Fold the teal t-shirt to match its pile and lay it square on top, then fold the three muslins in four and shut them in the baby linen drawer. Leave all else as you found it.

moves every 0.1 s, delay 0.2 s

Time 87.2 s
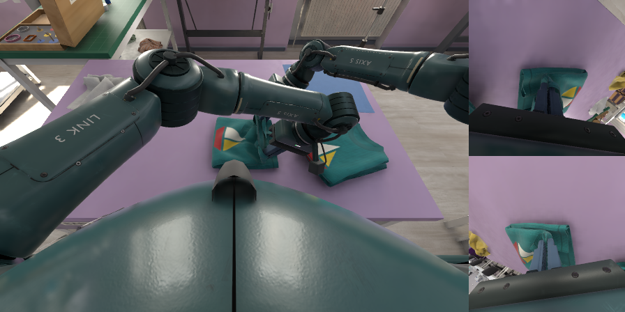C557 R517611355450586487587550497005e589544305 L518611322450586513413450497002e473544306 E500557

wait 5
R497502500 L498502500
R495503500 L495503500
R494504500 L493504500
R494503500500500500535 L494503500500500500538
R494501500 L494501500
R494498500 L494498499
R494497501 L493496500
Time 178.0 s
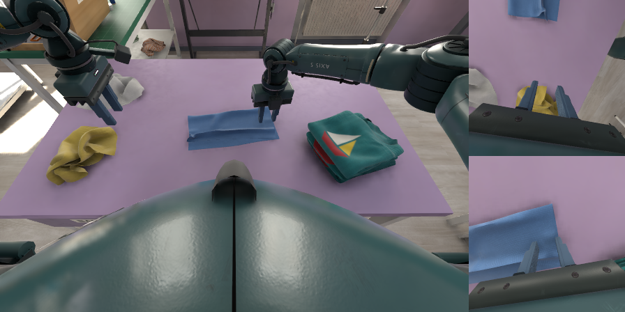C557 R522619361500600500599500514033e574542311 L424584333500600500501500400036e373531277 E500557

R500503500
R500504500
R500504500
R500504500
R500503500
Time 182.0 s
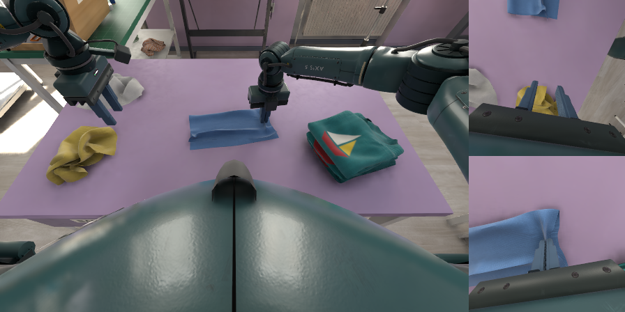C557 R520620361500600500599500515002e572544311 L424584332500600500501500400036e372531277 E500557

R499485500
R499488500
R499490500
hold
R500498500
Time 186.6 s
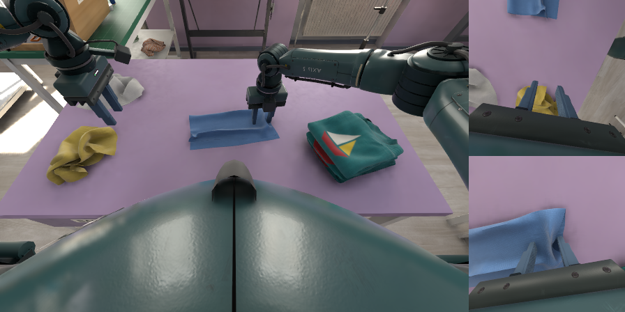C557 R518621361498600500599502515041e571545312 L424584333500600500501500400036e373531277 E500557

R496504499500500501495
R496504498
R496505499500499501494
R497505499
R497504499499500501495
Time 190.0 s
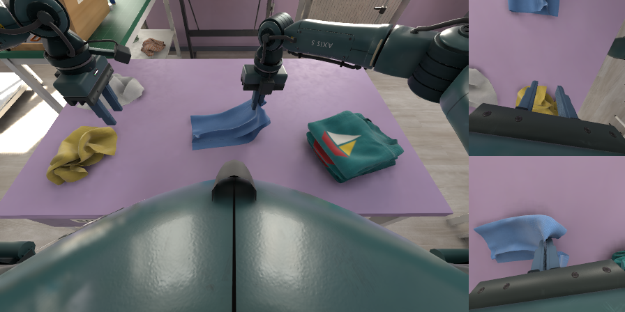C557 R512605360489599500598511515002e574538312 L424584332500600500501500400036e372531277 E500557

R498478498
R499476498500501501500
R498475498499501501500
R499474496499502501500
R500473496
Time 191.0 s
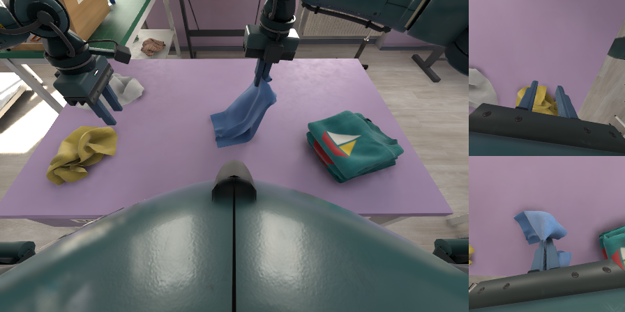C557 R512579357486599500599514510002e578527310 L424584332500600500501500400036e372531277 E500557

R510475489500502502500
R512478489500502502500
R514479488499502501500
R515481487499502501500
R516483487
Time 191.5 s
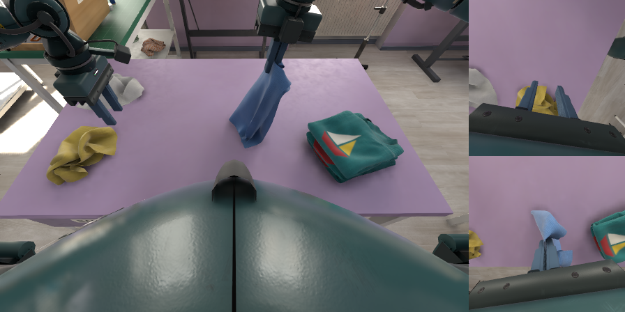C557 R517567352484599500598516507002e585522307 L424584332500600500501500400036e372531277 E500557

R518487487499501501500
R519488487499502501500
R520490488500502502500
R520492488
R519494489499501501500e518497486
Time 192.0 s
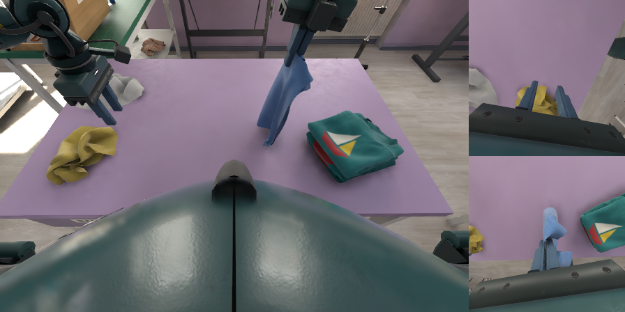C557 R526559345482598500598518504002e594519301 L424584332500600500501500400036e372531277 E500557

R518496490
R518497490500501501500
R518498490500501501500
R516499492
R513500494499501500500
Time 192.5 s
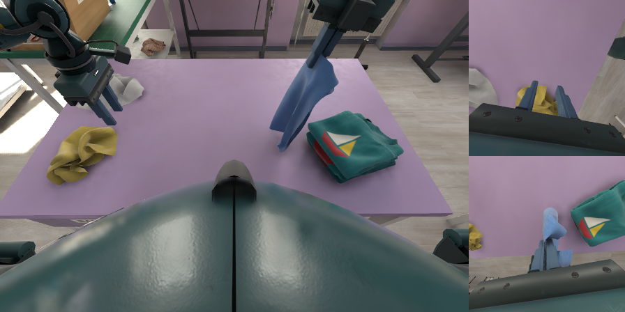C557 R536557339480598500598520502002e604519294 L424584332500600500501500400036e373531277 E500557

R508500496
hold
hold
hold
hold
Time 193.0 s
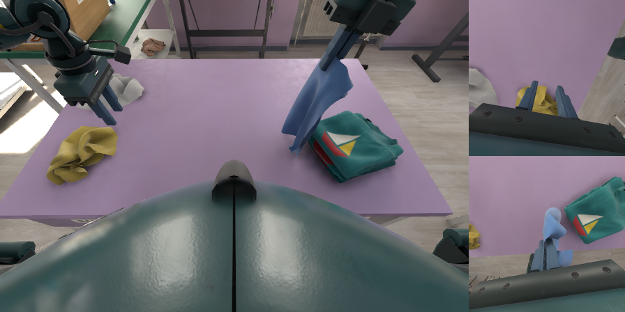C557 R541556337480598499598520501002e608520290 L424584332500600500501500400036e372531277 E500557

hold
hold
hold
hold
hold
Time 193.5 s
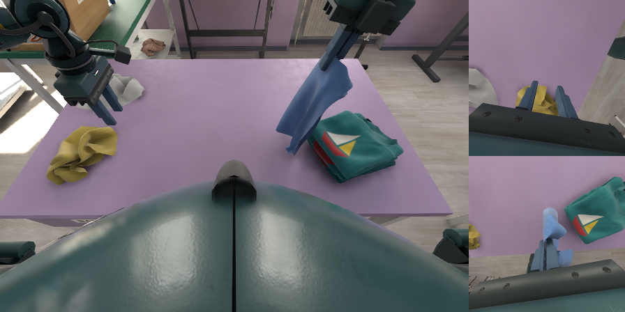C557 R541556337480598499598520501002e608519290 L424584332500600500501500400036e373531277 E500557

hold
hold
hold
hold
hold
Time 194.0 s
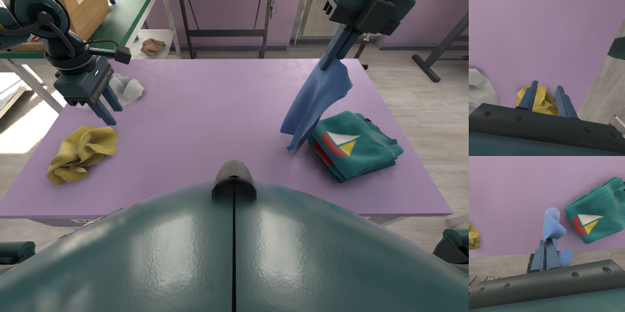C557 R541556337480598499598520501002e608519290 L424584332500600500501500400036e373531277 E500557

hold
hold
hold
R498501500
R496503500500500499500
R494504500500500498500
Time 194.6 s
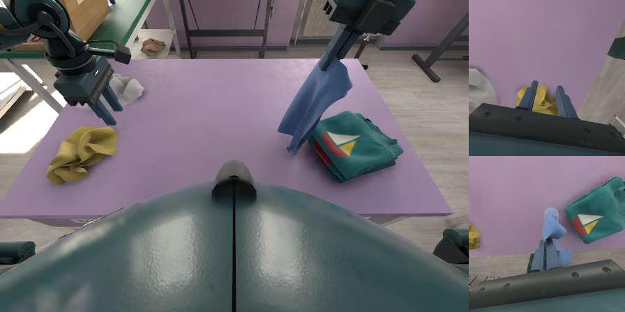C557 R541556337480598499598520501002e608519290 L424584332500600500501500400036e373531277 E500557

R493505500500500497500
R493505500500501497500
R492506500500500497500
R490507500501500498500
R489508500501500497500
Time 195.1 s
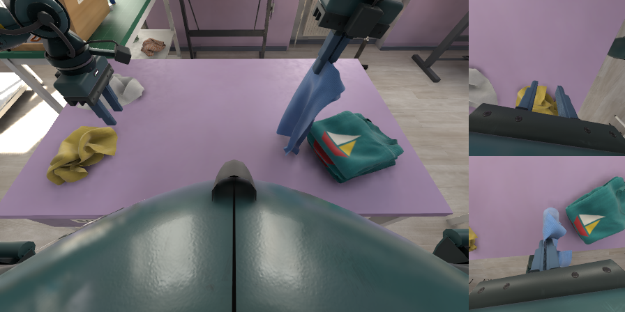C557 R538558337483599500599517501002e605519292 L424584332500600500501500400036e373531277 E500557

R488509500500500497500
R487511501500500497500
R485512501500500496500
R484513500500500496500
R483514500500500496500
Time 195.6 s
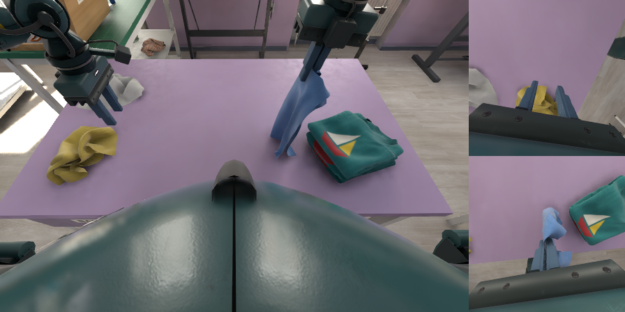C557 R532563337489599500599511501002e601519297 L424584332500600500501500400036e373531277 E500557

R483515500500501496500
R482516500500501496500
R481517500500500496500
R480518500500500496500
R479519500500500496500
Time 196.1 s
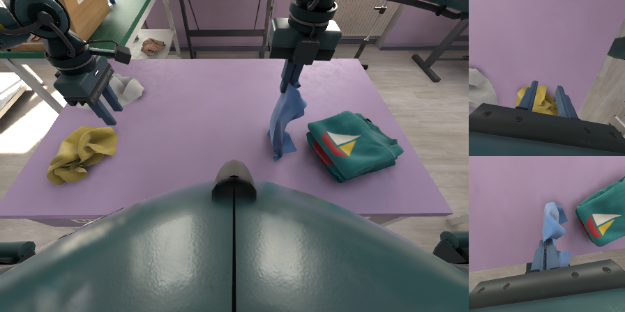C557 R523571337496600500600504500002e592520303 L424584332500600500501500400036e372531277 E500557

R478519500501500496500
R479519500501500496500e476502510
R479519500500500496500
R479518500500500497500
R479519500500500497500
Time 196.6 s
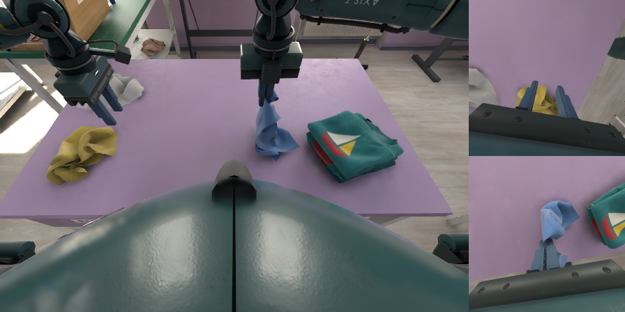C557 R512580337504600501600496501002e580522309 L424584332500600500501500400036e372531277 E500557

R480519500500500496500
R481518500500500496500
R482517500500500497500
R483516500500500497500
R483515500500500497500
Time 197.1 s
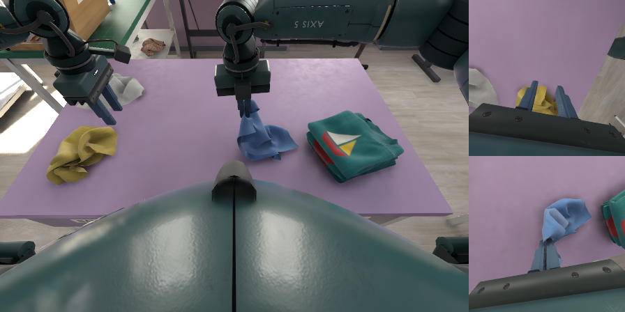C557 R502590337511599500599489501002e567526313 L424584332500600500501500400036e373531277 E500557

R484514499501500497500
R486513500501500498500
R488512500500500498500
R490510500
R493506500500500499500
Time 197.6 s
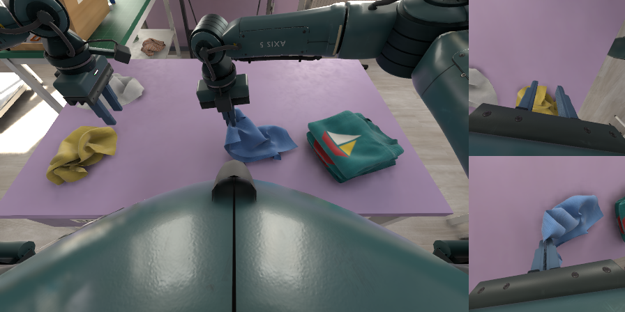C557 R493598337515599501599485501002e555529314 L424584332500600500501500400036e373531277 E500557

R497502500
hold
hold
hold
hold
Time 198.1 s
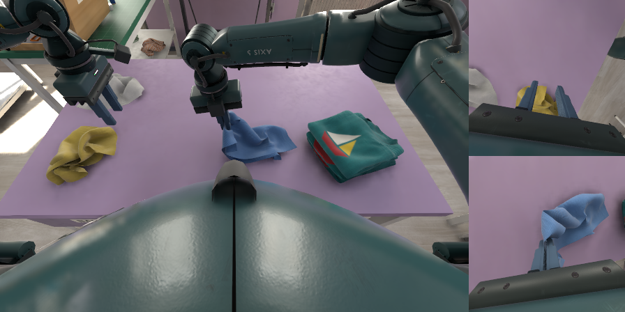C557 R490600337517599500599483501002e551531314 L424584332500600500501500400036e372531277 E500557

R502491500 L497500500
R504481500500500501500 L494499500
R507474500500500502500 L491498500
R508472500500500502500 L490498499
R510469500500500503500 L489498500
R512468499500500503500 L488498500
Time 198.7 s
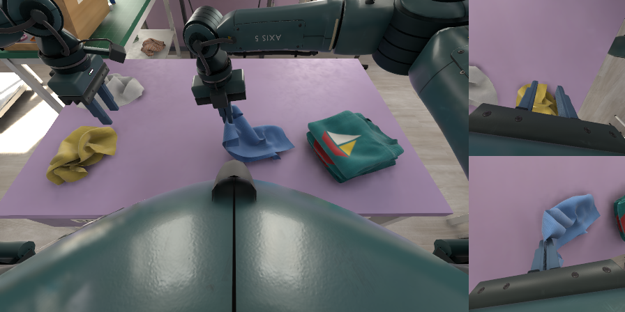C557 R492593337515599501599485501002e554528314 L422584332500600500501500400036e372531276 E500557

R515466500499500503500 L486498500
R517467500499500502500 L486498500
R519468500500500503500 L485498500
R521469500500500503500 L484498500
R522471500500500503500 L484498499
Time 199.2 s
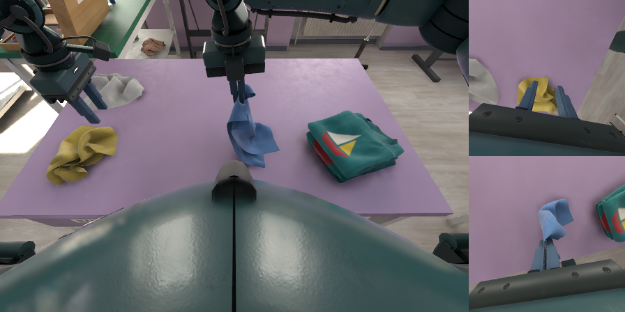C557 R499577337510599500599490501002e564520312 L416583332500600500501500400036e370531272 E500557

R523473500500500503500 L483498499
R524477499500500503500 L483497500
R524480500499501503500 L484497500
R524484500499500502500 L484497500
R522486500500500502500 L484498500
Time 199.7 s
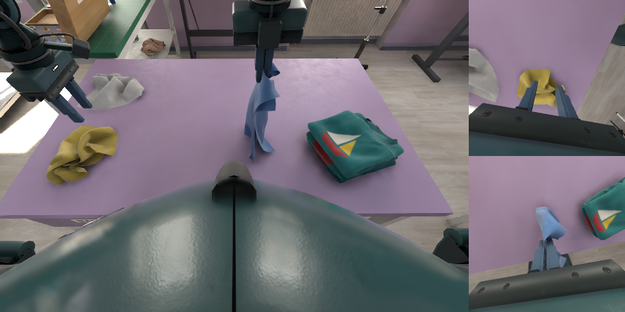C557 R511562337504600501600496501002e577514308 L406581332500600500501500400036e368531268 E500557

R520489500500500502500 L484498500
R515492500 L486498499
R503497501 L487498500
R490501500500500500500 L487498500
R482504500 L487499500
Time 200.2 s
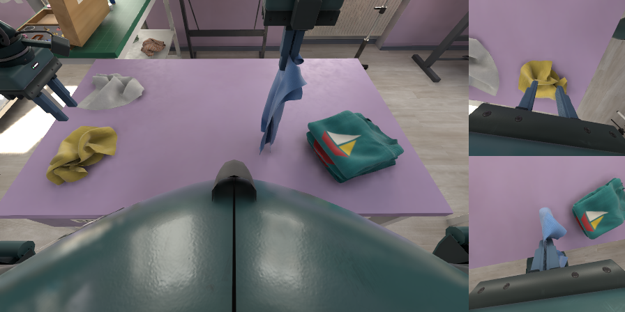C557 R521556337500600500600500501002e587513304 L398580332500600500501500400036e366532264 E500557

R479505500 L489499500
R478506500 L491499500
R477506500e483498506 L493499500
R476507500e481498506 L495499500
R474508500
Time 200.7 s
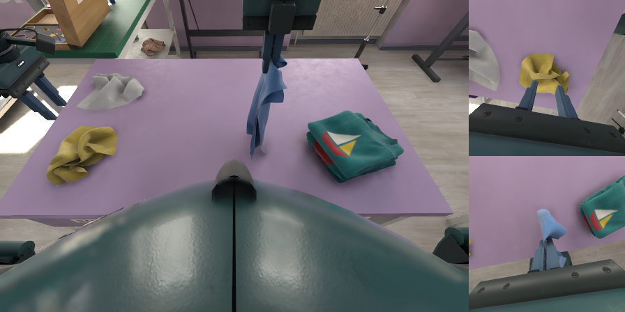C557 R512558337501600500600499501002e580513307 L393579332500600500501500400036e365532262 E500557

R473509500
R473510500
R472511500
R471512500
R471513500
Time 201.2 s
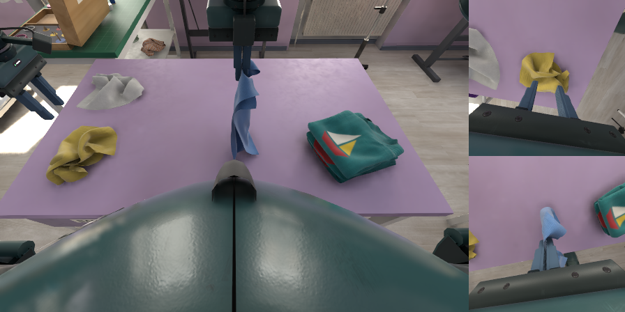C557 R498562337501600500600499501002e569514310 L392579332500600500501500400036e365532262 E500557

R472514500
R472514500
R472515500
R473517500
R475518500
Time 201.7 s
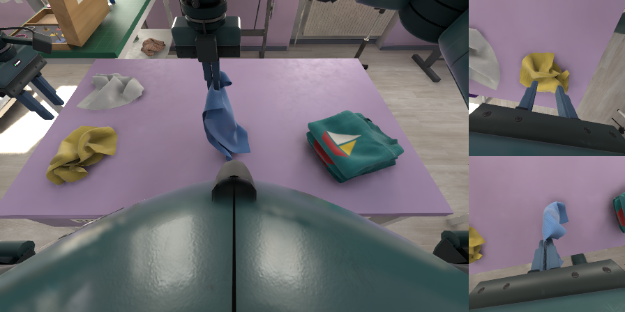C557 R483569337501600500600499501002e555517313 L392579332500600500501500400036e365532262 E500557

R475519500
R476519500
R478520500
R479521500
R481521500
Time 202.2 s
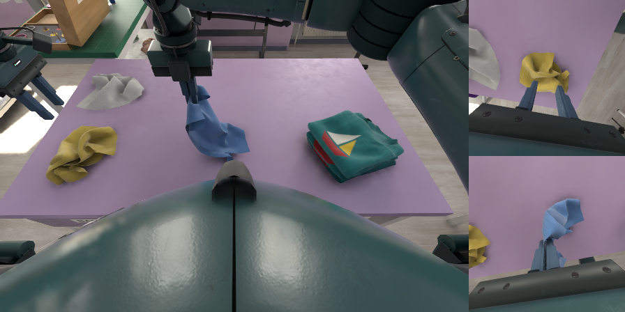C557 R471578336501600500600499501002e542522313 L392579332500600500501500400036e365532262 E500557

R482521500
R484521500
R486521500
R488521500
R489521500
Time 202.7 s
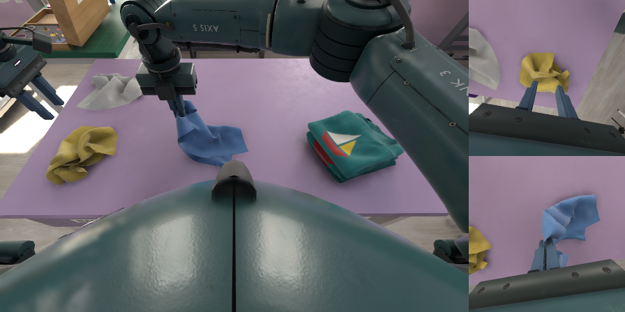C557 R461589336501600500600499501002e532528311 L392579332500600500501500400036e365532262 E500557

R491520500
R492519500
R493518500
R494518500
R495517500
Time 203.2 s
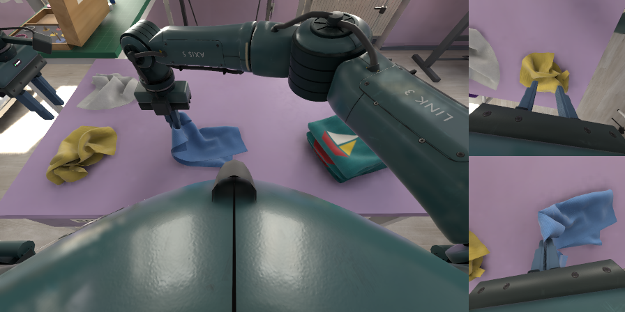C557 R455601336500600500600500501002e525535309 L392579332500600500501500400036e365532262 E500557

R497516500
R498514501
R498513500
R498508500
hold
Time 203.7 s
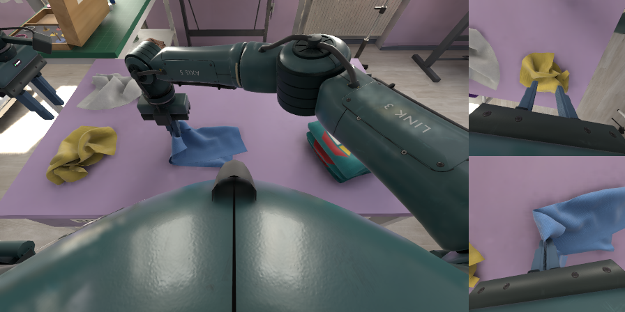C557 R453609336500600500600500501002e521540307 L392579332500600500501500400036e365532262 E500557

hold
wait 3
R499504500500500502500
R497509500500500503500
R496513500500500504500
R495514500500500505500
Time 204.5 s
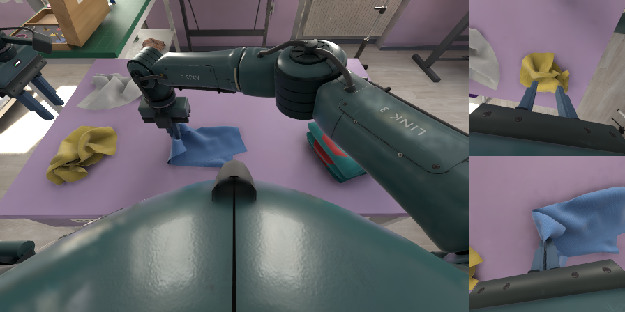C557 R453611336499600500600501501002e521541307 L392579332500600500501500400036e365532262 E500557

R496513500500500505500
R497511500500500504538
R500507500500500505500
R503503500500500506500
R505500500500500506500
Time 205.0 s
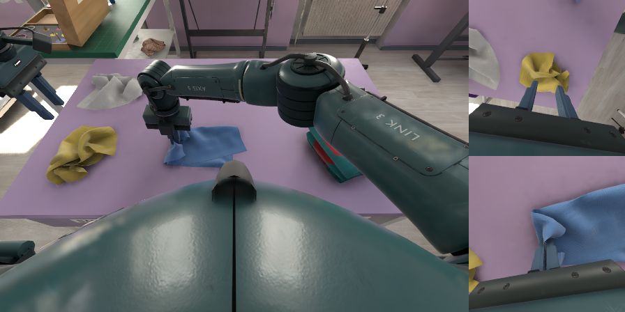C557 R451618336491600500600509501007e523546307 L392579332500600500501500400036e365532262 E500557

R503499500500500506500
R496499500500500505500
R490500500500500504500
R484499500500500504500
R481499500500500504500
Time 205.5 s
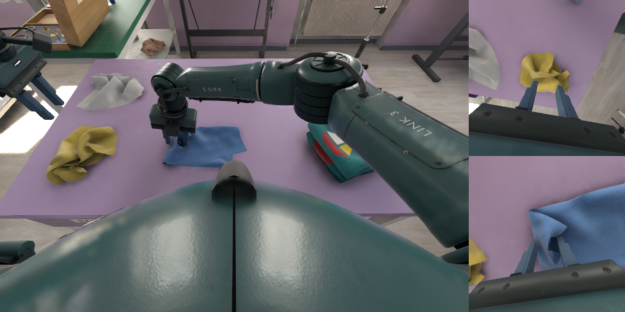C557 R451618336481598500598519501040e530547310 L392579332500600500501500400036e365532262 E500557

R480499500500500505500
R479499500500500505500
R480499500500500506500
R480499499500500506500
R482499500501500506500
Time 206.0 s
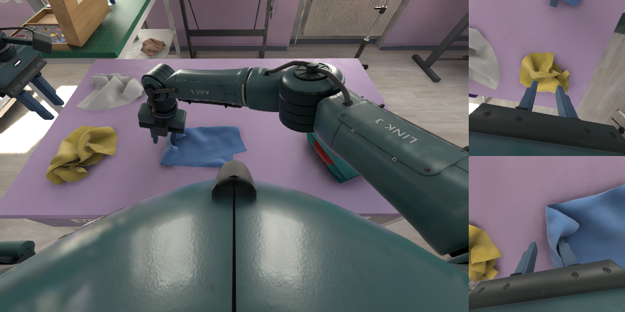C557 R441617336473596499596527501040e524549307 L392579332500600500501500400036e365532262 E500557

R483499500501500506500
R486499501500500506500
R488498500500500505500
R490498500500500504500
R492498500500500503492
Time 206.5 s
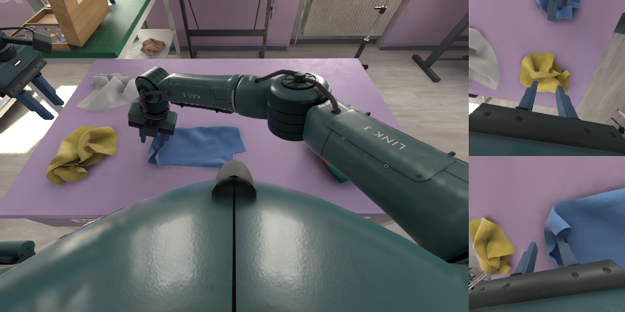C557 R432617336463593500593537501040e520551305 L392579332500600500501500400036e365532262 E500557

R496493500500499501500
R500486500500499499500
R503481500501498498500
R506479501501498497500
R509479501500498496500
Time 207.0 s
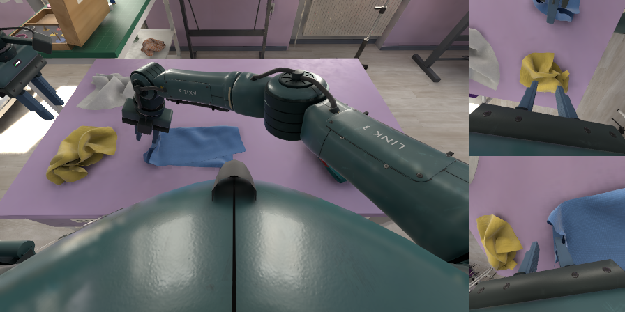C557 R430614336460592499592540502032e518550304 L392579332500600500501500400036e365532262 E500557

R512479502500498495500
R516478502500497495500
R521478502500497495500
R527480503501497495500
R531481504501497495500
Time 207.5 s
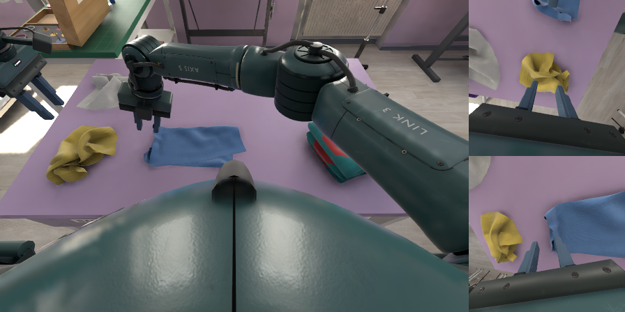C557 R436601337468595499595532506032e522542307 L392579332500600500501500400036e365532262 E500557

R536483504500497495500
R540486505500496495500
R544488505501496494500
R546491505501497494500
R549494505500497494500
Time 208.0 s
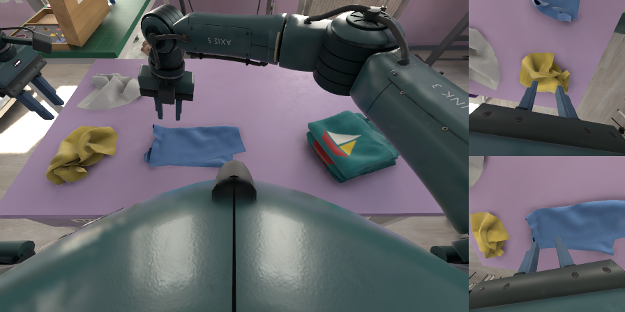C557 R455593339477597499596523513032e536535312 L392579332500600500501500400036e365532262 E500557

R551496506500496494500
R552498506500496494500
R551501505500497494500
R551504505500497495500
R549505505501497495500
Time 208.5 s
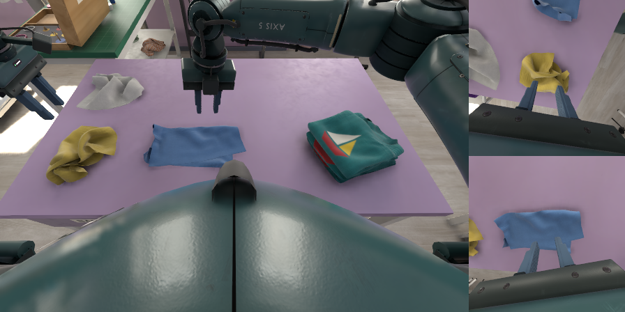C557 R480590342487599499597513519032e555530314 L392579332500600500501500400036e365532261 E500557

R546507505501497495500
R542507504500497495500
R538508503500498496500
R535508503500498496500
R531509502500498496500
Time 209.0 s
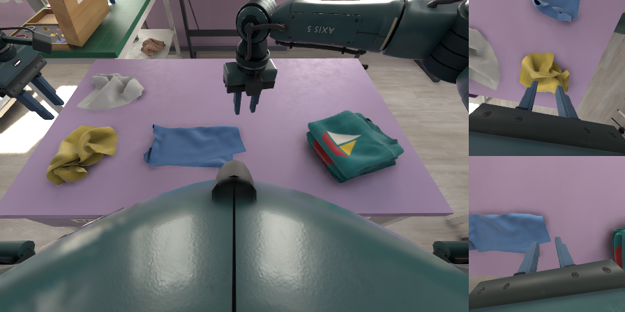C557 R502593344494600500597506524032e573530312 L392579332500600500501500400036e365532262 E500557

R525507502500498497500
R514504501
hold
R500501500
hold
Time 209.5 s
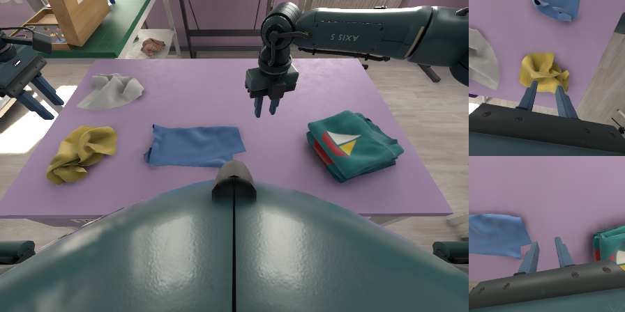C557 R517596345499600500596501527032e582531309 L392579332500600500501500400036e365532262 E500557

hold
hold
R497500499500497500500 L507501498500500499495
R495501497500493500500 L514502497
R493503496500490500500 L519503497
R493503496501488500500e495498502 L521503497
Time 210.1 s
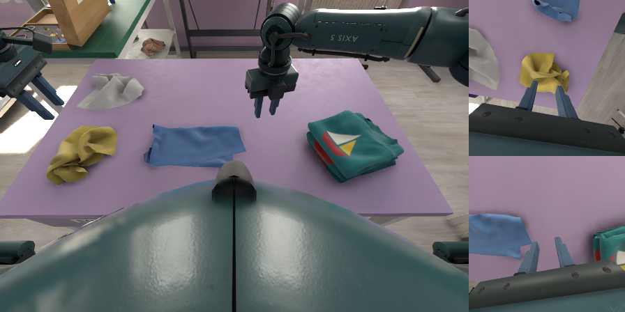C557 R516597345500600500596500528032e582531309 L393579332500600500501500400032e365532262 E500557

R492504496500487500500 L522504497
R492503495500486500500 L523505496
R491505495500485500500 L524507496
R491505495500484500500 L525507496
R491506495500483500500 L525508496e505498510
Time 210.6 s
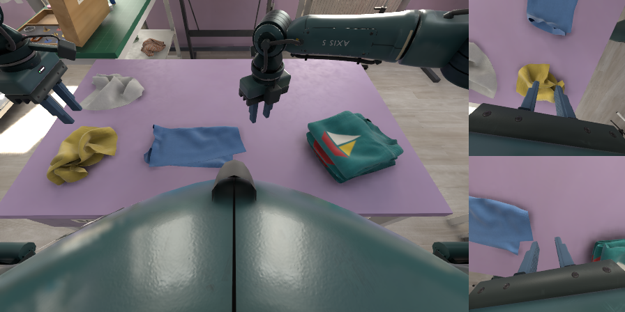C557 R513599343500600500588500548032e579531310 L403582330501600500501500400031e366532264 E500557

R491507495500482500500 L525510496
R491507495500481500500 L525511496
R492508495500481500500 L524513495
R492508496500481500500 L524513496
R493509496500480500500 L522514496
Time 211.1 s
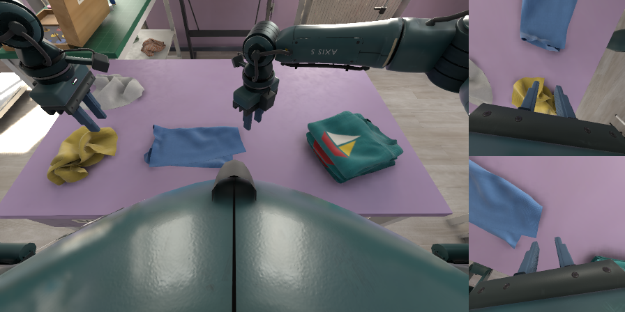C557 R508602340500600500569500573032e576533311 L416586328501600500501500400031e368533269 E500557

R493509496500480500500 L521516497
R493510496500480500500 L519517497
R494510497501480500500 L517518497
R495510498501481500500 L516519497
R495510498500482500500 L514519497
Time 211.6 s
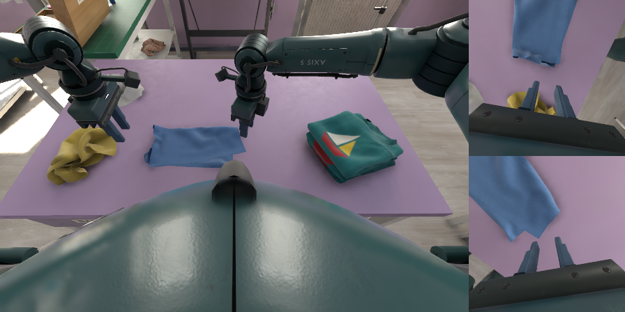C557 R504607338500600500539500592032e573536312 L428594326501600500501500400031e371535275 E500557

R495511498500482500500 L512519498
R496510498500483500500 L510519498
R497510499500483500500 L509520499e506505508
R498510499500484500500 L507519499e505503507
R499510499500486500500 L506518499
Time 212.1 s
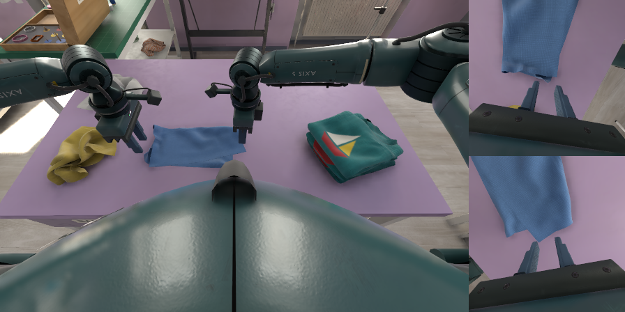C557 R502611337499600500509500600032e571539312 L434603325501600500501500400031e374539279 E500557

R499509499500487500500 L505517499
R498508500500488500500 L504516499
R498507500500489500500 L502514500
R499506500500491500500 L501512500500500501500
R500504500 L501508499
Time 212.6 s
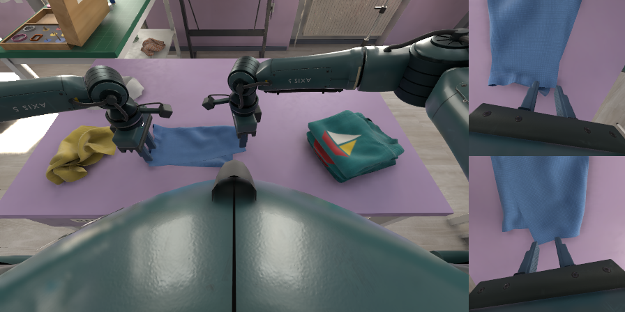C557 R501616337499600500482500598032e569541312 L438612324501600500501500400031e376541282 E500557

R501502500500498500500
hold
R500500500
L500501500
R500504500501501499500 L502505501501500500500
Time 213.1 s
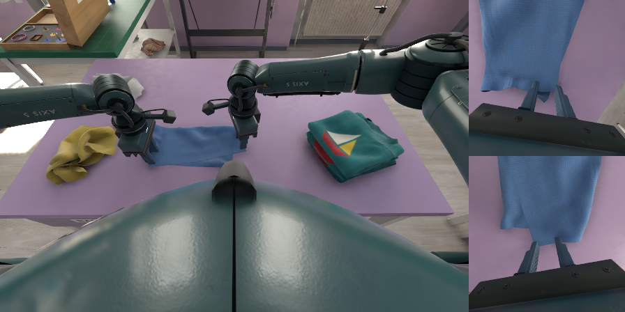C557 R501618337499600500472500596032e569542312 L438616324500600500501500400031e377542283 E500557

R500507499e496498501 L503510501503500500500
R500506499e496499501 L502508501
hold
L500500500
hold
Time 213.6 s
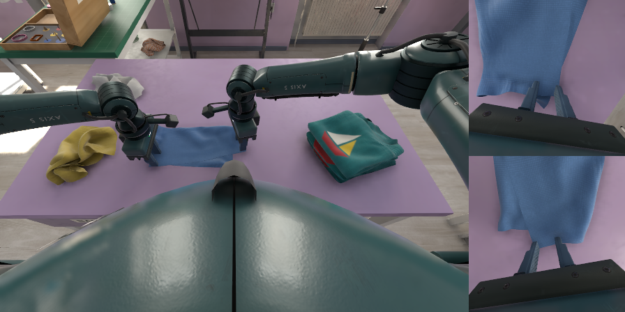C557 R501620337500600501473499596032e568542313 L439620324500600503501503400031e378544283 E500557

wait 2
R500501500 L500501500
R500502500 L500502500
R500503500 L500503500
R500504500 L500503500
R500504500500500500497 L500503500
R500504500500500500509 L500503500
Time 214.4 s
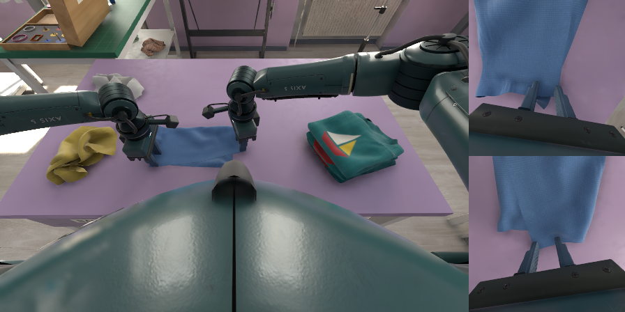C557 R500621337500600501473499596032e568542313 L439620324500600503501503400031e378544283 E500557

L500503500
L500504500
hold
R500503499
R500503500500500500494 L500503500500500500494
L500503501
